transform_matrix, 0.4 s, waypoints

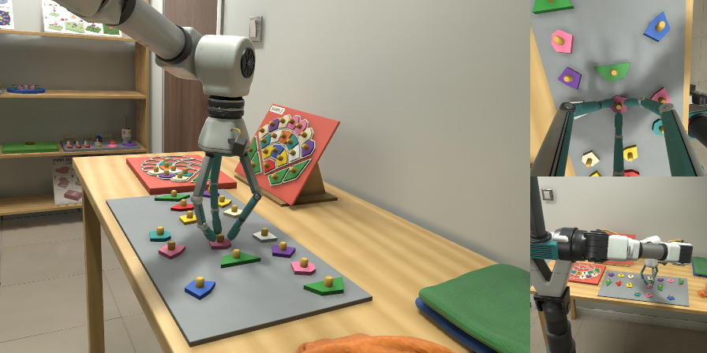R 520 -420 814, 0 0 -100, -77 63 0, 23, tips 0 -18 200, 16 9 200, -15 9 200. Base. Camera 193 -1096 1125, 50 82 -26, 86 -50 6
matrix: -0.633 -0.774 0.001 0.520 -0.774 0.633 0.001 -0.420 -0.001 0.000 -1.000 0.814; gripper: 0.023; thumb: 0.000 -0.018 0.200; index: 0.016 0.009 0.200; middle: -0.015 0.009 0.200
base: 0.000 0.000 0.000

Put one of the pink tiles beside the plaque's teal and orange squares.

matrix: -0.633 -0.774 0.001 0.520 -0.774 0.633 0.001 -0.420 -0.002 0.000 -1.000 0.807; middle: -0.016 0.009 0.200
